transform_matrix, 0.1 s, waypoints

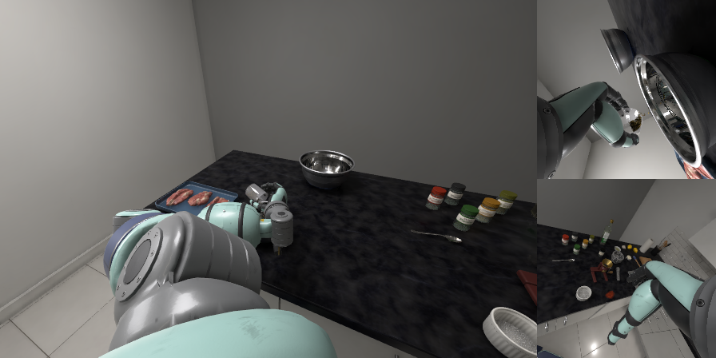R 453 10 500, 0 0 -100, 100 0 0, 96, tips 15 -12 123, 21 106 124, 4 106 125, -13 107 122. L 248 627 133, -41 88 -24, -91 -42 -2, 46, tips 16 -16 125, 21 -77 126, 4 -76 126, -12 -70 121. Camera 80 85 531, 29 81 -50, 94 -35 -1
right matrix: 0.002 1.000 0.000 0.453 1.000 -0.002 -0.003 0.010 -0.003 0.000 -1.000 0.500; gripper: 0.096; thumb: 0.015 -0.012 0.123; index: 0.021 0.106 0.124; middle: 0.004 0.106 0.125; ring: -0.013 0.107 0.122
left matrix: 0.118 -0.906 -0.407 0.248 -0.206 -0.424 0.882 0.627 -0.971 -0.021 -0.236 0.133; gripper: 0.046; thumb: 0.016 -0.016 0.125; index: 0.021 -0.077 0.126; middle: 0.004 -0.076 0.126; ring: -0.012 -0.070 0.121

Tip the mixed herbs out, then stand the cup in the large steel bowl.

right matrix: 0.001 1.000 0.001 0.454 1.000 -0.001 -0.002 0.010 -0.002 0.001 -1.000 0.500
left matrix: 0.049 -0.913 -0.405 0.249 -0.135 -0.408 0.903 0.625 -0.990 0.011 -0.144 0.133; gripper: 0.031; thumb: 0.015 -0.027 0.123; index: 0.021 -0.070 0.124; middle: 0.004 -0.071 0.124; ring: -0.012 -0.070 0.122
